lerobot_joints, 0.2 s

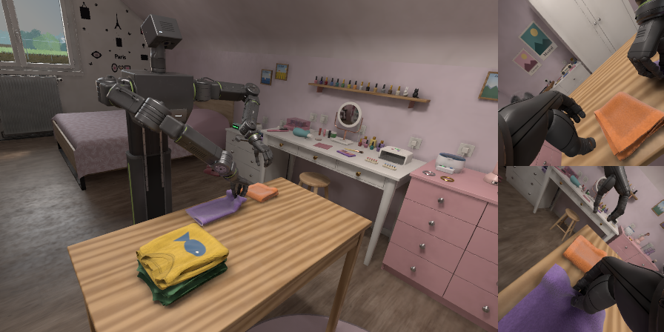R joints 86 -4 -129 65 -39 24 125, 489 137 841, 0 0 -100, 0 100 0, 5, tips 11 28 105, 17 46 107, 3 45 106, -10 39 103, -23 40 92. L joints 85 90 -120 131 6 -42 85, 430 334 923, 24 0 -97, -97 0 -24, 35, tips 13 -15 104, 17 -63 105, 3 -63 105, -10 -63 102, -23 -64 91. Torso joints 764. Base. Camera 1243 -529 1387, -67 64 -37, 66 74 8
{"right_j1.pos": 86.2, "right_j2.pos": -3.8, "right_j3.pos": -128.6, "right_j4.pos": 65.0, "right_j5.pos": -38.6, "right_j6.pos": 23.8, "right_j7.pos": 125.3, "right_grip.pos": 6, "right_thumb_x.pos": 10.7, "right_thumb_y.pos": 28.0, "right_thumb_z.pos": 104.8, "right_index_x.pos": 16.8, "right_index_y.pos": 46.0, "right_index_z.pos": 106.5, "right_middle_x.pos": 2.6, "right_middle_y.pos": 45.1, "right_middle_z.pos": 106.4, "right_ring_x.pos": -10.4, "right_ring_y.pos": 39.3, "right_ring_z.pos": 103.1, "right_little_x.pos": -23.0, "right_little_y.pos": 39.7, "right_little_z.pos": 91.9, "left_j1.pos": 85.5, "left_j2.pos": 89.5, "left_j3.pos": -120.2, "left_j4.pos": 131.3, "left_j5.pos": 6.2, "left_j6.pos": -41.8, "left_j7.pos": 85.5, "left_grip.pos": 43, "left_thumb_x.pos": 12.6, "left_thumb_y.pos": -15.5, "left_thumb_z.pos": 104.2, "left_index_x.pos": 17.5, "left_index_y.pos": -62.8, "left_index_z.pos": 105.4, "left_middle_x.pos": 3.4, "left_middle_y.pos": -62.8, "left_middle_z.pos": 105.4, "left_ring_x.pos": -10.4, "left_ring_y.pos": -62.8, "left_ring_z.pos": 101.9, "left_little_x.pos": -23.2, "left_little_y.pos": -64.4, "left_little_z.pos": 91.4, "t1.pos": 763.8, "forward.pos": 0.0, "left.pos": 0.0, "turn_left.pos": 0.0}

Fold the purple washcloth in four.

{"right_j1.pos": 86.7, "right_j2.pos": -3.4, "right_j3.pos": -128.3, "right_j4.pos": 65.7, "right_j5.pos": -39.3, "right_j6.pos": 24.0, "right_j7.pos": 126.1, "right_grip.pos": 0, "right_thumb_x.pos": 14.6, "right_thumb_y.pos": 47.9, "right_thumb_z.pos": 97.9, "right_index_x.pos": 16.7, "right_index_y.pos": 31.6, "right_index_z.pos": 100.8, "right_middle_x.pos": 3.6, "right_middle_y.pos": 37.7, "right_middle_z.pos": 102.7, "right_ring_x.pos": -10.1, "right_ring_y.pos": 38.7, "right_ring_z.pos": 102.1, "right_little_x.pos": -22.7, "right_little_y.pos": 40.0, "right_little_z.pos": 91.9, "left_j1.pos": 85.5, "left_j2.pos": 89.5, "left_j3.pos": -120.2, "left_j4.pos": 131.3, "left_j5.pos": 6.1, "left_j6.pos": -41.8, "left_j7.pos": 85.5, "left_grip.pos": 43, "left_thumb_x.pos": 12.4, "left_thumb_y.pos": -15.3, "left_thumb_z.pos": 103.9, "left_index_x.pos": 18.0, "left_index_y.pos": -63.0, "left_index_z.pos": 104.9, "left_middle_x.pos": 3.4, "left_middle_y.pos": -63.1, "left_middle_z.pos": 105.1, "left_ring_x.pos": -10.4, "left_ring_y.pos": -62.9, "left_ring_z.pos": 101.8, "left_little_x.pos": -23.6, "left_little_y.pos": -65.2, "left_little_z.pos": 91.8, "t1.pos": 763.8, "forward.pos": 0.0, "left.pos": 0.0, "turn_left.pos": 0.0}
